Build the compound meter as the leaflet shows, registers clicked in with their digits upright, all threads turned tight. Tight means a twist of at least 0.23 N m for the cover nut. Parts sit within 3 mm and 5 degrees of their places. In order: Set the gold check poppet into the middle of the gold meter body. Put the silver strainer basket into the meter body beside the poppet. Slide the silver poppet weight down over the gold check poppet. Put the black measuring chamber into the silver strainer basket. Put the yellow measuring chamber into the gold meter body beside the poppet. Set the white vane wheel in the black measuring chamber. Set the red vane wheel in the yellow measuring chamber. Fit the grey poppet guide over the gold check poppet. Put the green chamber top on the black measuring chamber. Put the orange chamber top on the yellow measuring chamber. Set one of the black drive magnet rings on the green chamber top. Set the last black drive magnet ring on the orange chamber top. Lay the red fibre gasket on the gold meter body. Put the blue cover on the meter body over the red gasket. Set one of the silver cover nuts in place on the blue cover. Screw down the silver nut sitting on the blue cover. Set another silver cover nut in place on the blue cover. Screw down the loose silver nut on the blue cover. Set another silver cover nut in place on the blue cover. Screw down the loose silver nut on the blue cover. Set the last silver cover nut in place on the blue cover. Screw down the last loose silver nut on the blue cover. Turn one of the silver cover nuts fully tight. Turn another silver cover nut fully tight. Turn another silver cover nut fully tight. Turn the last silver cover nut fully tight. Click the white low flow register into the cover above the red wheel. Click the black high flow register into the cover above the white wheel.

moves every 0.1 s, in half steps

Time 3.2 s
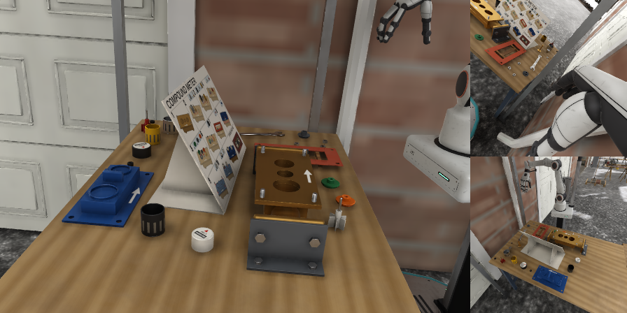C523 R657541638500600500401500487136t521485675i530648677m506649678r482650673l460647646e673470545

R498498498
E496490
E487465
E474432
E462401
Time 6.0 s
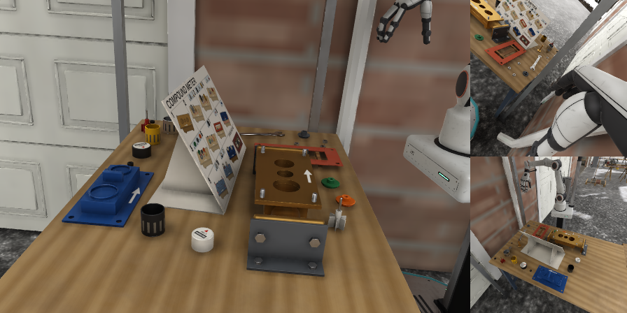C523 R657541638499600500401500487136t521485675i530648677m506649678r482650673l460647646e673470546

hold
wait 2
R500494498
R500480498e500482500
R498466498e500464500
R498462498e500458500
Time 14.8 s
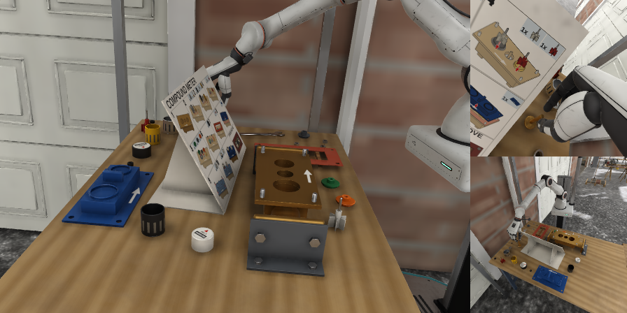C523 R485605583501600500401501512007t521547677i523586678m509562605r486557594l470556585e604494548

R502528498
R502518498
R502510498
hold
R502500500
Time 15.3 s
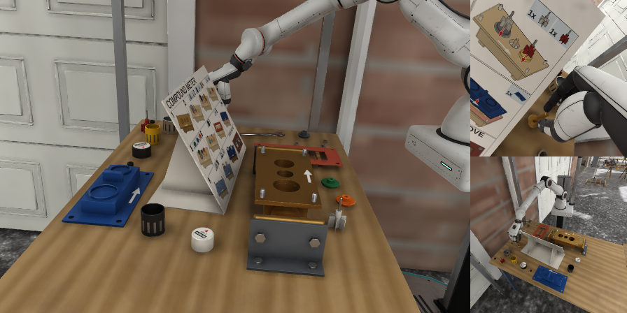C523 R485609583501600500401501513007t521547677i523586678m509562605r486557594l470556585e603496549

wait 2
Rt500504500i500496500
Rt500506500i500494500
Rt500506500i500494500
Rt500505500i500494500
Rt500505500i500498500
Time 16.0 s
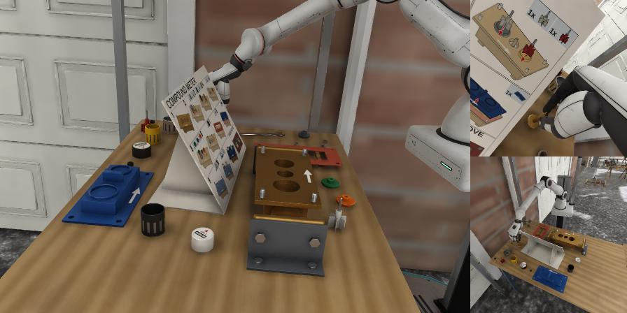C523 R485609583500600500401501513000t521552677i522581679m509562605r486557594l470556585e603496549

Rt500502499i500496499
Rt500506497i501493497m500500498r500500497l500500498
Rt501509496i502489496m500499495r500500496l501500496
Rt501511496i502489496r500500496
Rt501510497m500500495r500500496l501501496
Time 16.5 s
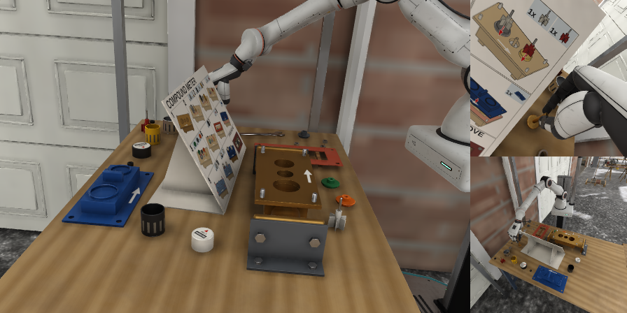C523 R485609583501600500401501513000t521553676i523579678m509561601r486557590l470556581e603496549

Rm500500495r500500496l501501496
R502490498r500500496
R502482498m500500496r500501496l500501497
R504468498500504500500m500500496r500501496l500501497
R504452498500506500500
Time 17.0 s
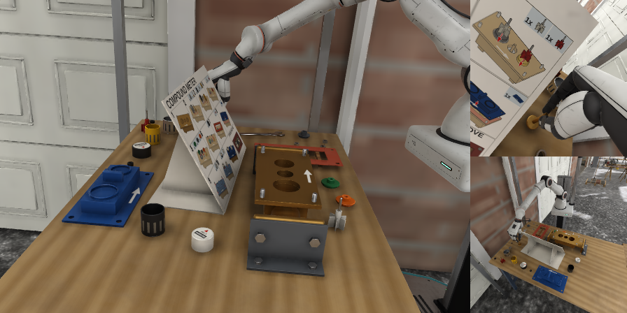C523 R485606583501600500401501514000t521553676i523579678m509562595r486557584l470557576e604495548

R510424496502512500500m500500496r500501496l500501497
R518404492502518500500
R532398483500522500500m500501497r499502497l500501498
R548406477500524500500
R562424471500526498500m500502498r499502499l500501499
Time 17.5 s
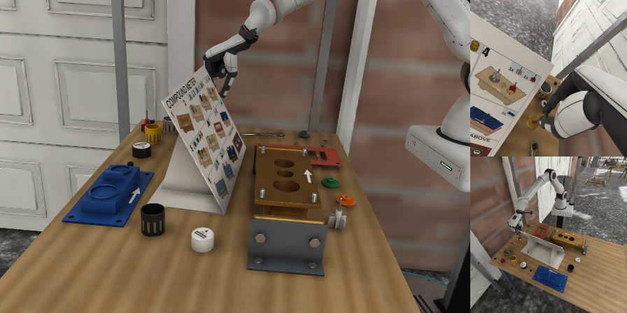C523 R490585580499600500404500528000t521553676i523579678m509563591r486559580l469559573e616480541

R571442467500528498500
R575462465502526498500
R575476465502526498500
R575488463500526496500
R575496463500528496500
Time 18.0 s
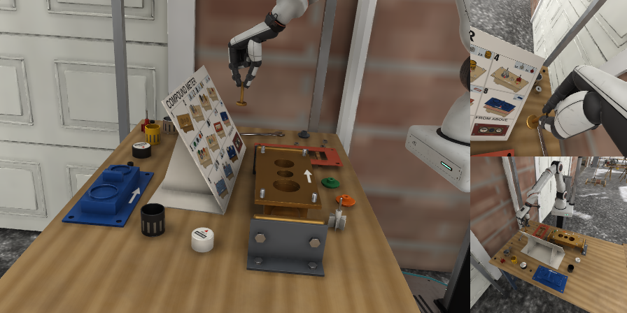C523 R511573571499600500416499554000t521553676i523579678m509564590r486560580l469560572e634468532

R577498457500530496500
R579498451500532496500
R581498445500534498500
R579500437500536498500
R575500427500536496500
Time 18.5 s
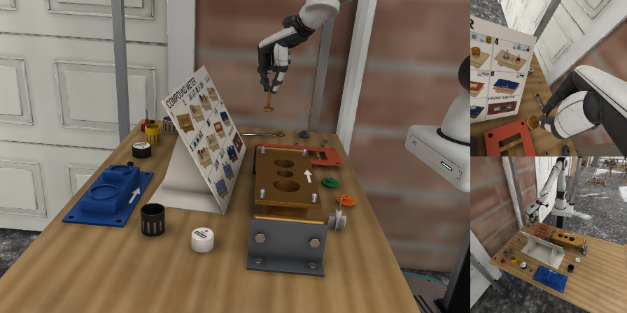C523 R532573556498600500436499577000t521553676i523579678m509564590r486560580l469560572e649462524

R565500421500536496500
R557500415500538496500
R547500409498538496500
R534502403498536496500
R522502398498536496500
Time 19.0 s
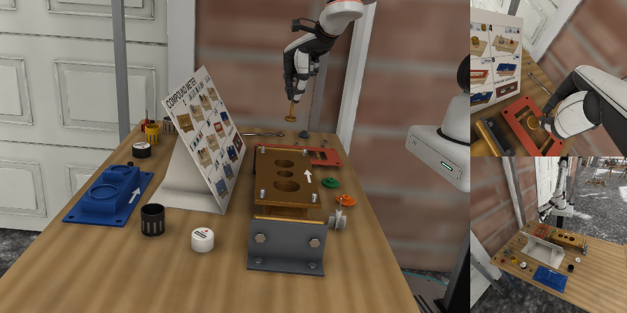C523 R545573533498600501467498594000t521553676i523579678m509564590r486560580l469560572e653461519

R510502396498536496500
R502500392498536496500
R492502390498536496500t502510497i501491497r500501499
R482502392496534496500
R476502392496532498500
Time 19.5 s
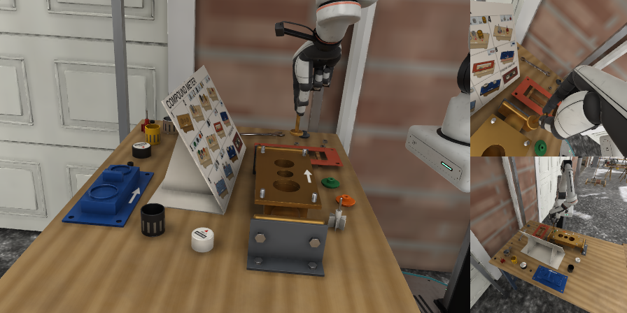C523 R545573504499600501501499600000t522553676i523579678m509564590r486561579l469560572e637467507

R474504396498530498500
R472508400498526498500
R472512404496522498500
R479518414496518500500
R483522430496516500500
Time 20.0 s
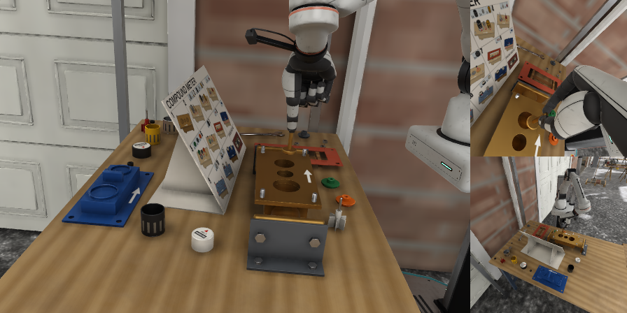C523 R537576478500600502524498597000t522553676i523579678m509564590r486561579l469560572e620481493

R487526454496510500500
R494528476496506500500
R500518492
hold
hold
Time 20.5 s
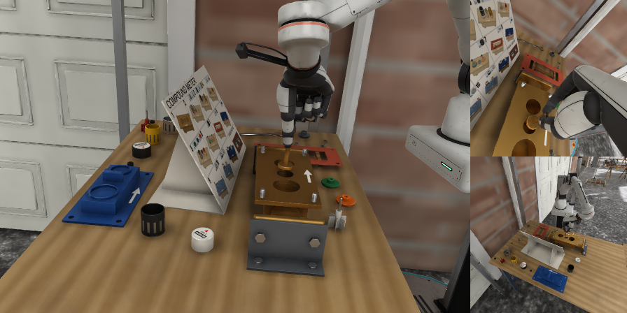C523 R535581471500600500530499595000t522553676i523579678m509564590r486561579l469560572e615487488

hold
hold
hold
hold
R500498504
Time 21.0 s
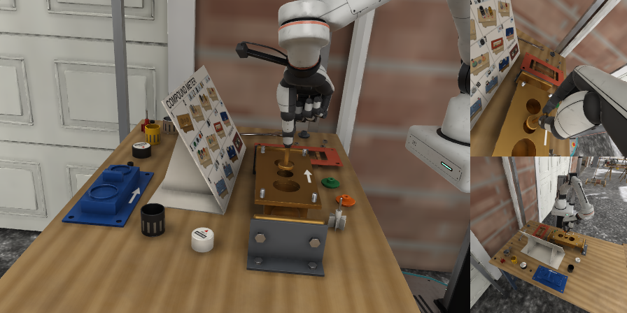C523 R535581471500600500530500595000t522553676i523579678m509564590r486561579l469560572e615486488

hold
R502498504
hold
hold
R502500498502500500500
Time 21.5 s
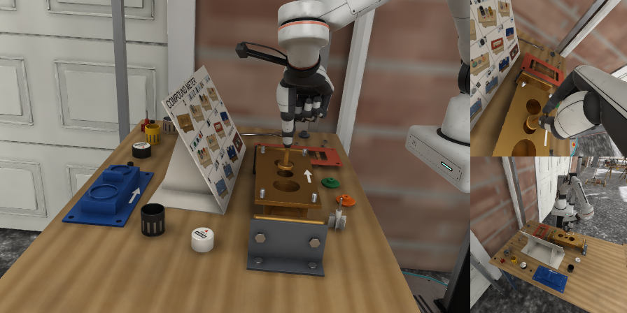C523 R535581471500600500530500595000t522553676i523579678m509564590r486561579l469560572e615486489

R502504492506500498500
R502508490506500498500
R502508490506500498500
R502502496
hold
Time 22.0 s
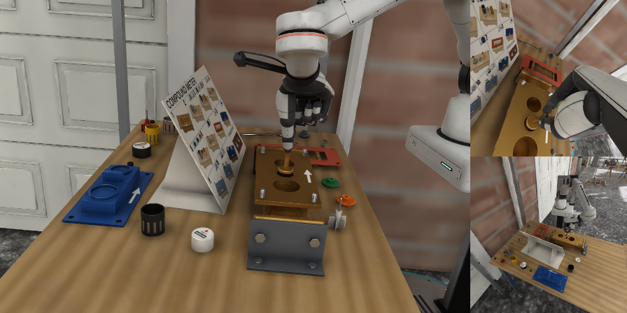C523 R535583469502600505530495595000t522553676i523579678m509564590r486561579l469560572e613490485

hold
hold
R502498502
hold
hold
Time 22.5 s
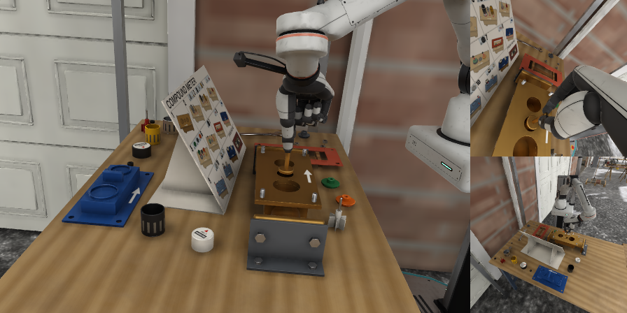C523 R535583469502600505530495595000t522553676i523579678m509564590r486561579l469560572e613490485

R502498502
R500500500
R500502502
R502504502
R502506502
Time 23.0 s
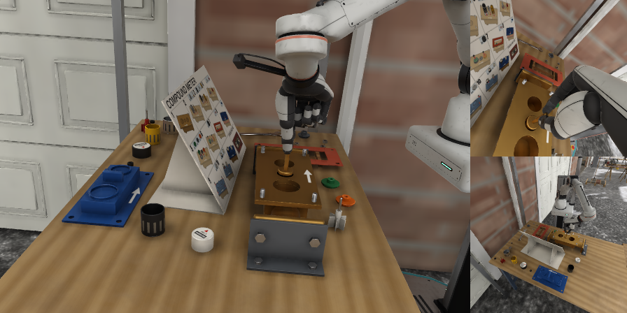C523 R535584468502600505530495595000t522553676i523579678m509564590r486561579l469560572e613491485

R502508502
R502508502
R504508504
R502508502
R502508502
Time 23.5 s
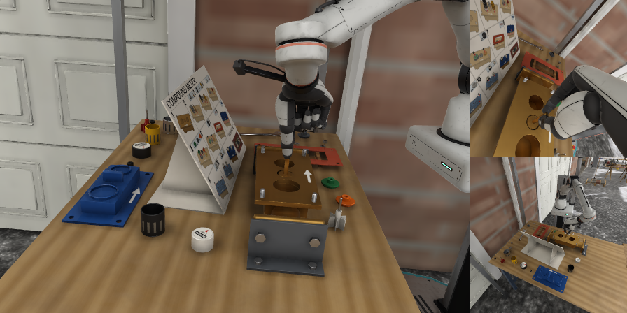C523 R535587468502600505530495595000t522553676i523579678m509564590r486561579l469560572e612491485

R502508502
R502508504
R502508504
R502508502
R502508502
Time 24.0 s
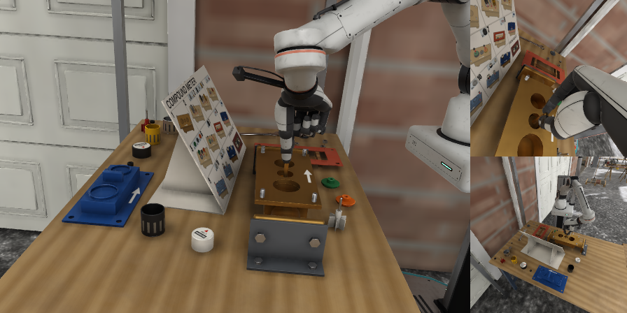C523 R535590469502600505530495595000t522553676i523579678m509564590r486561579l469560572e612492484

R502508502
R502508502
R502508502
R502508502
R502508502
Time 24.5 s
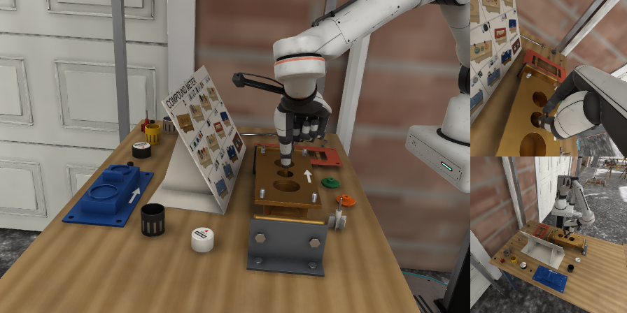C523 R535593468502600505530495595000t522553676i523579678m509564590r486561579l469560572e611493484

R502508502
R502508502
R502508504
R502508504
R500508502
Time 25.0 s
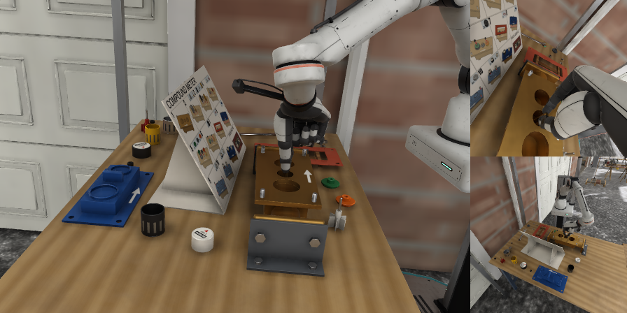C523 R535596469502600505530495595000t522553676i523579678m509564590r486561579l469560572e610494484

R500508502
R502504502
R502498502
hold
hold
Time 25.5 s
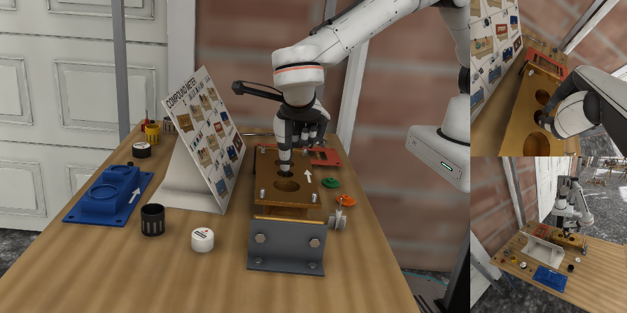C523 R535597469502600505530495595000t522553676i523579678m509564590r486561579l469560572e610495484

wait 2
R502498502
Rt500507498i501492497
Rt500502499i500497499
Rt500499500i500501500
Rt500499500i500501500
Rt500498500i500502500
Rt500498500i499503500
Rt500495500i499506500m500499502r500499502l500499502
Rt500496500i499505500m500501505r500496504l500500504
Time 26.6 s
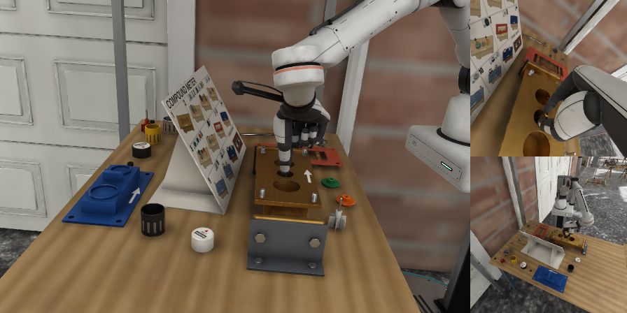C523 R535597468502600505530495595004t521549676i522584678m509564591r486560580l468559573e610494484

R502498502m500499507r500497509l500498505
Rm500498511r500499506l502497508
R502494502r500500504
R502476502m500501505r500500503l501500504
R502456502m500500503r500500503l500500503
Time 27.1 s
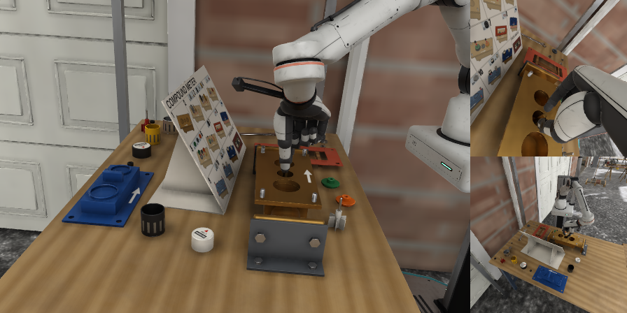C523 R535593468502600505530495595007t521547676i522587678m509563602r486557589l470557582e611494484

R508446502498500502500m500500503r500500503
R514448500494500502500r500500503
R522464498494500502500r500500503l501499501
R524482498496500502500
R516494498
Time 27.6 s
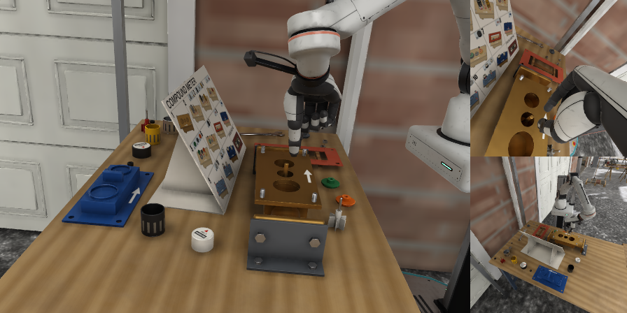C523 R539584467499600500530500596007t521547676i522587678m509562605r486557593l470555584e617486487

R506498502498502500500
hold
R502498504
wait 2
Rt500498501i500503501m499500502
Rt499485503i500518503m499501514
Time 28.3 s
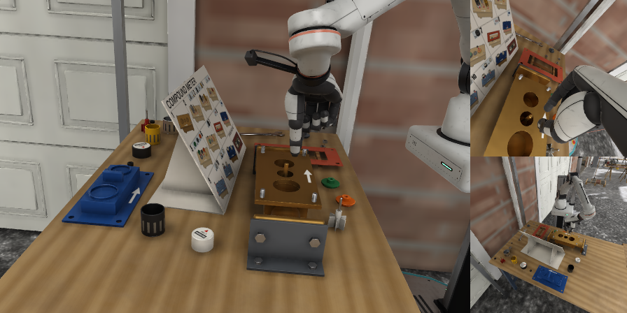C523 R540584467500600500530500595007t521546676i522587678m509562605r486557593l470555584e617486487

Rt499464504i504539503m497518547
Rt500449500i508547500m498559567
Rt501453496i506542496m499579555
Rt501471495i508525495m502561524
Rm503534503
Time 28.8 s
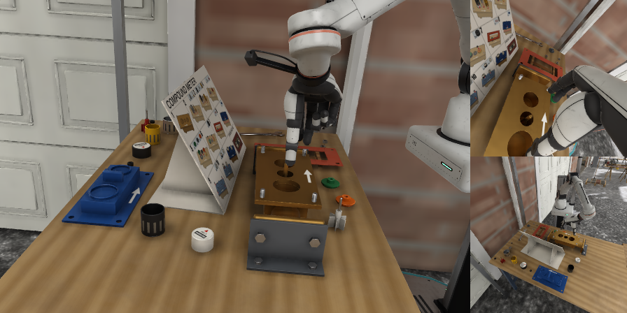C523 R540584467500600500530500595122t521492677i529642679m506627678r486557593l470555584e617486487

Rt500496499m502514499
hold
hold
R502480502t500506501i500491501m500492500
R502458502t500511501i500485501m500488500
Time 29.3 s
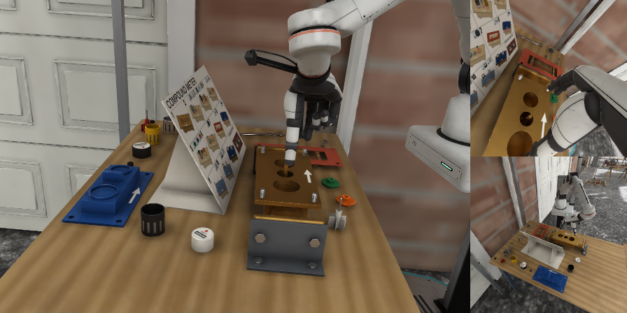C523 R540583467500600500530500595136t521486676i533646677m509647678r486557593l470555584e617485487

R502440502t500515501i500486501m500488500
R502434502t500513500i501488500m500488500
R502438502t500512500i501488500m500488500
R502452504t500513500i500489500m500488500
R502482502t500514500i500488500m500488500
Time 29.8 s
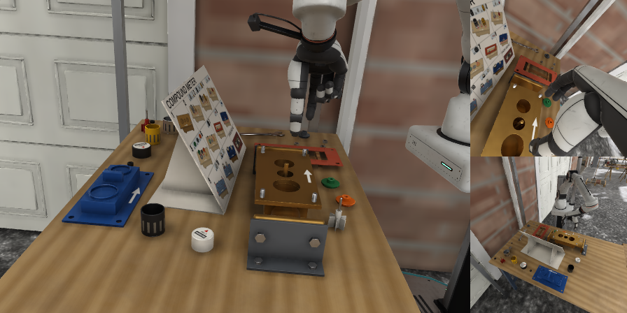C523 R540568467499600500530501595101t522505676i534625678m509628678r486557593l470555584e620482489

R500510502t500512500i500489500m500488500
R502516502t500509500i500495500m500489500
Rt500503500i500496500m500495500
Rt500503500i500498500m500497500
Rt500501500i500497500
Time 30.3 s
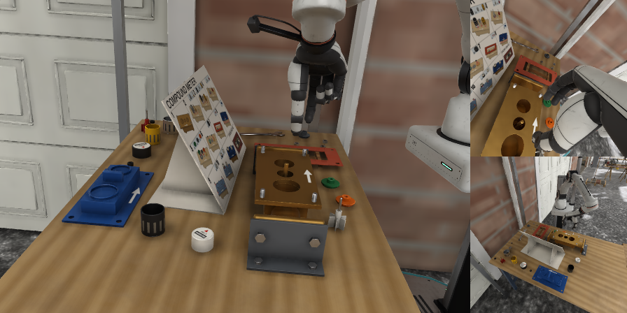C523 R540569467500600500530500595073t522519677i534613678m509614678r486557593l470555584e620482489

Ri500499500 B501500500
Rt500502500i500498500m500498500 B507500500
Rt500501500i500500499m500499500 B519499500
R498500502i500501500 B534498500
Ri500501500 B546497500
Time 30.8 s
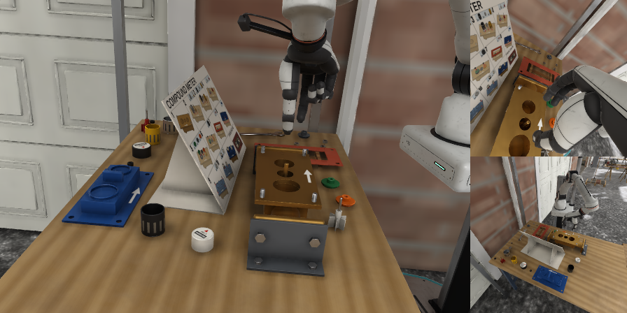C523 R533569466499600500530500595069t522521677i534612678m509612678r486557593l470555584e612482488

R496502502500500498500 B554497500
B559497500
B560497500
B558497500
B553498500
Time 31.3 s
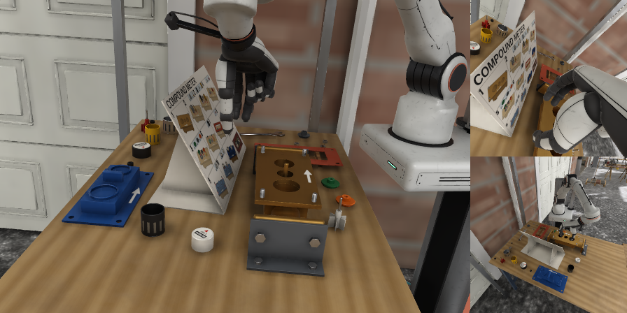C523 R500569464500600500530500595070t522521677i534612678m509612678r486557593l470555584e580483486

R504496504 B546498500
B535498500
B521499500
B508500500
hold
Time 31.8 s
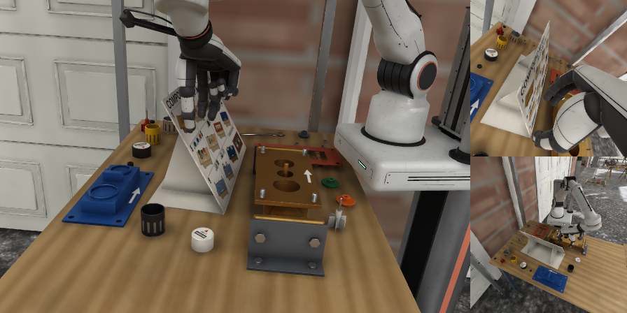C523 R484569463500600500530500595070t522521677i534612678m509612678r486557593l470555584e564482484

hold
hold
hold
hold
hold
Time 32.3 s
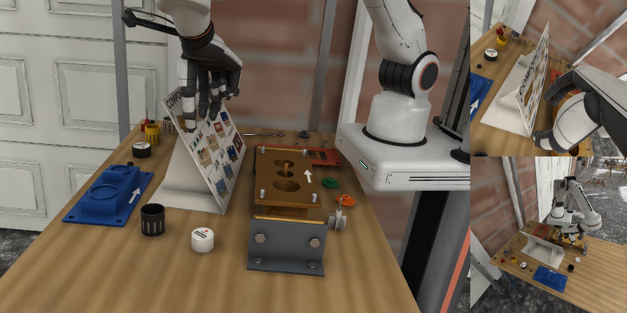C523 R484569463500600500530500595070t522521677i534612678m509612678r486557593l470555584e564483484

R502494504
R500472506
R498448514
R493430538500502500500
R485430562
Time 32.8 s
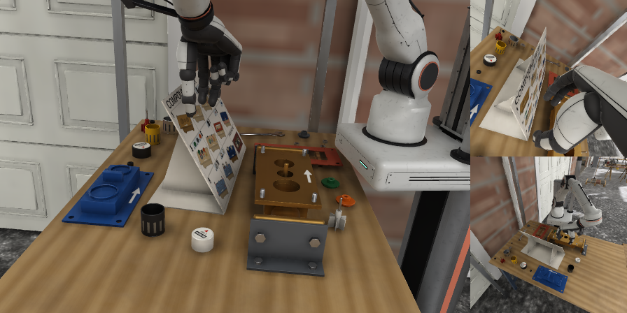C523 R483560466500600500531500595070t522521677i534612678m509612678r486557593l470555584e566480487

R479442582500504500500
R475460594
R472474604500502500500
R472486604500502500500
R474492604502504500500
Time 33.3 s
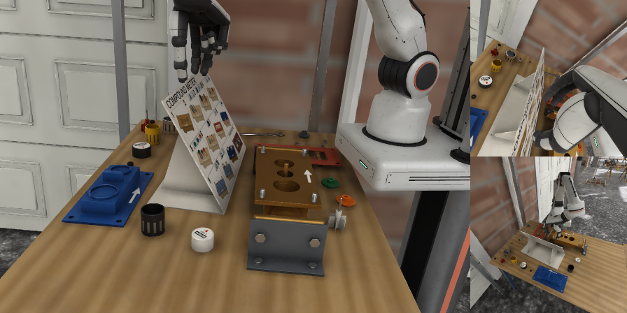C523 R476550491500600499533501595070t522521677i534612678m509612678r486557593l470555584e566476497

R474498604502504500500
R472502606502504500500
R472504606502504500500
R472506606502504500500
R472508604502504502500
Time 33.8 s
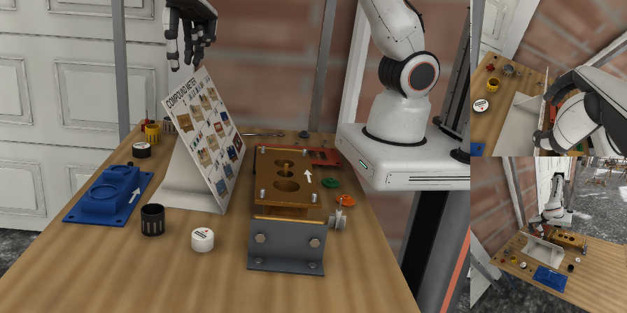C523 R468550520501600499536501593070t522521677i534612678m509612678r486557593l470555584e562478507

R472512604502504502500
R474516602502504502500
R472518600502504502500
R472522602502504502500
R474528600502504502500
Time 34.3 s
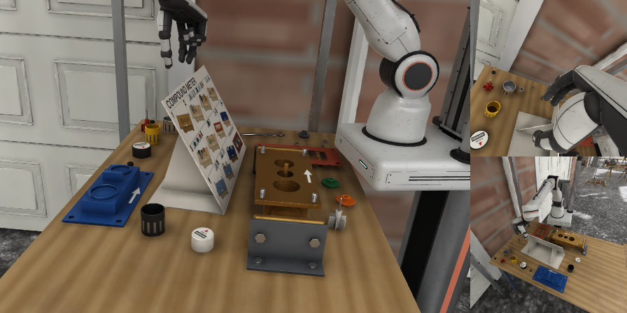C523 R460555549501600499540500592070t522521677i534612678m509612678r486557593l470555584e554483517

R474534596502504502500
R473542594
R473548590502504502500
R475556586
R477564580502502502500
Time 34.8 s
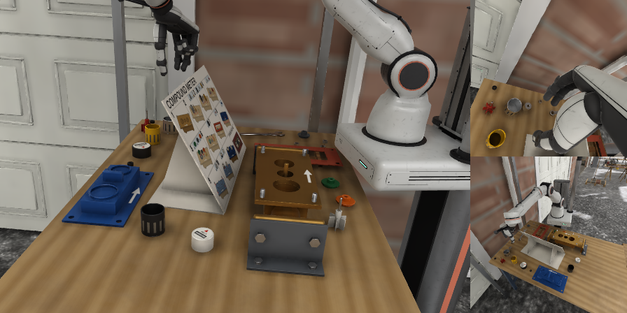C523 R453566572501600499543500590070t522521677i534612678m509612678r486557593l470555584e544494527

R481574572500504502500
R483582562
R485592550502502502500
R489594536
R492588522502502502500
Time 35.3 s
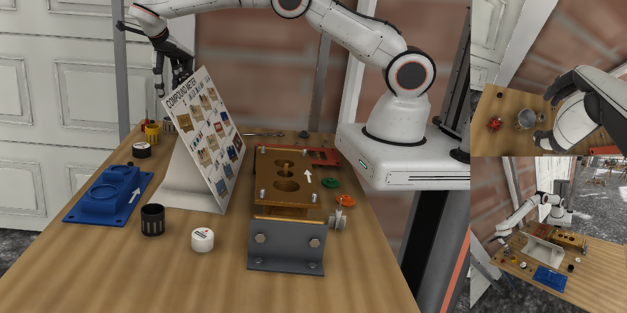C523 R448591591501600499545500589070t522521677i534612678m509612678r486557593l470555584e536510535

R496576510
R500556502
R502540500
R500520500
hold
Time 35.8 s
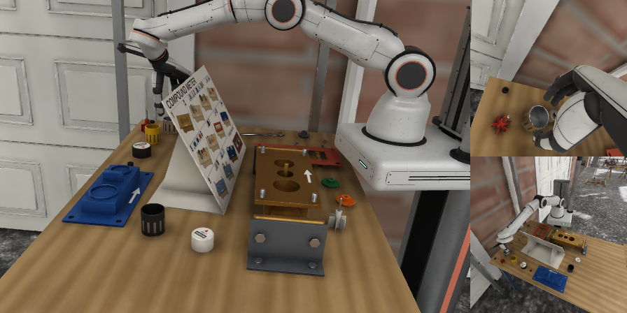C523 R447605593501600500546500589070t522521677i534612678m509612678r486557593l470555584e534516537

R502496498500500502500
hold
hold
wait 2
R502498498
R504498496
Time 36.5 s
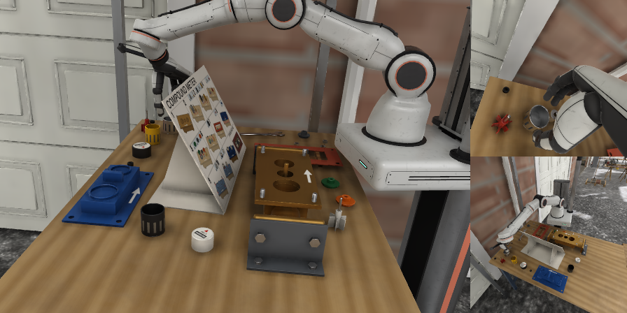C523 R447605592500600500546500589070t522521677i534612678m509612678r486557593l470555584e534516536

hold
R502498498
hold
hold
R506504504
